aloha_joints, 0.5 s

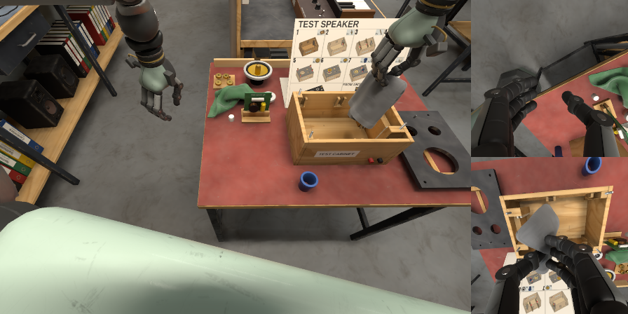R joints 129 17 -140 69 -70 47 30, 648 -245 1073, 1 0 -100, -23 97 0, 5, tips 0 -16 145, 23 2 146, 0 8 147, -23 -1 145. L joints 125 49 -125 107 -77 18 -57, 511 309 970, 0 1 -100, 94 -35 -1, 40, tips 0 30 145, 23 -28 146, 0 -28 146, -23 -28 147. Torso joints 692. Base. Camera 123 17 1404, 52 12 -85, 23 -97 0
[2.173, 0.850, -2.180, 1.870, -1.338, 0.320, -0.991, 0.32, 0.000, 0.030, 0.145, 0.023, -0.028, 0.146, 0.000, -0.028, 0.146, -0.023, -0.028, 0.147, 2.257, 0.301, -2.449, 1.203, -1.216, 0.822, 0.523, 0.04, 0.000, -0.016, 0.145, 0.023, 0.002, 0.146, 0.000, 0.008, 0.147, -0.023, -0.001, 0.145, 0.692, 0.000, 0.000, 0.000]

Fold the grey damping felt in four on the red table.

[2.174, 0.851, -2.179, 1.871, -1.339, 0.320, -0.991, 0.32, 0.000, 0.030, 0.145, 0.023, -0.028, 0.146, 0.000, -0.028, 0.146, -0.023, -0.028, 0.146, 2.181, 0.364, -2.392, 1.214, -1.224, 0.717, 0.506, 0.00, 0.000, -0.009, 0.142, 0.023, 0.000, 0.145, 0.000, 0.003, 0.145, -0.023, -0.001, 0.145, 0.691, 0.000, 0.000, -0.001]
